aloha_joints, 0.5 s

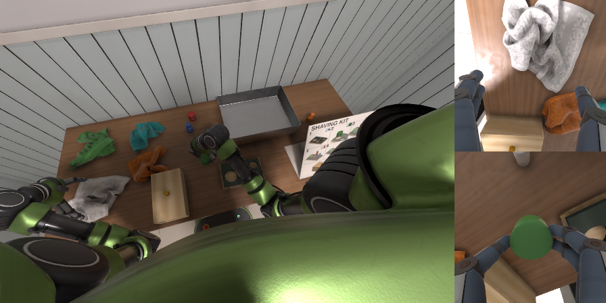R joints -26 -4 120 21 -82 150, 422 -10 89, 1 0 -100, -50 -86 -1, 50, tips 0 -34 145, 12 34 146, -12 34 147. L joints 52 4 126 33 -103 139, 368 489 164, 0 0 -100, 100 -8 0, 126, tips 0 75 145, 12 -74 147, -12 -74 147. Torso joints 676. Base. Camera 91 -17 810, 41 -13 -90, -31 -95 0
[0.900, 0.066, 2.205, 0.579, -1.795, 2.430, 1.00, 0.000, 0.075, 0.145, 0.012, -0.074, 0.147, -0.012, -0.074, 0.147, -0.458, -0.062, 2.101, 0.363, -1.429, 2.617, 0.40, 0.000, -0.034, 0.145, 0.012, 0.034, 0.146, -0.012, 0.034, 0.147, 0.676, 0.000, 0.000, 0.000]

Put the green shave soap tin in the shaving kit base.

[0.899, 0.066, 2.204, 0.578, -1.794, 2.430, 1.00, 0.000, 0.075, 0.145, 0.012, -0.074, 0.147, -0.012, -0.074, 0.147, -0.339, -0.337, 2.345, 0.428, -1.446, 2.506, 0.28, 0.000, -0.020, 0.142, 0.012, 0.023, 0.144, -0.012, 0.022, 0.145, 0.676, 0.000, 0.000, 0.000]
